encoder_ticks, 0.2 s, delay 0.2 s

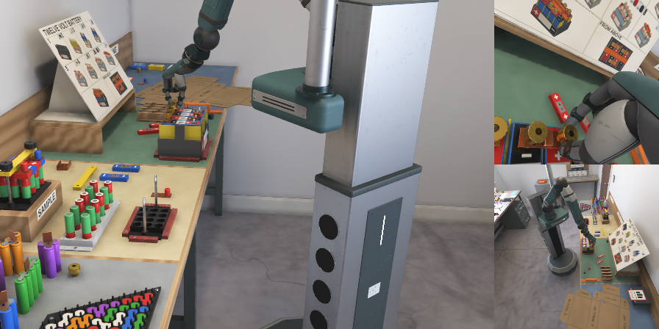R joints -14 37 121 -15 0, 556 142 953, 0 -1 -100, 97 25 0, 7, tips 11 30 124, 20 60 126, 6 45 69. Torso joints 746. Base. Camera -884 1055 1431, 71 -60 -37, -63 -77 4
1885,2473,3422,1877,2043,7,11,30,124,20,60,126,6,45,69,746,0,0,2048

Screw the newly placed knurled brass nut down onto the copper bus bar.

1885,2472,3423,1878,2042,9,18,27,124,15,63,126,6,45,68,746,0,0,2048
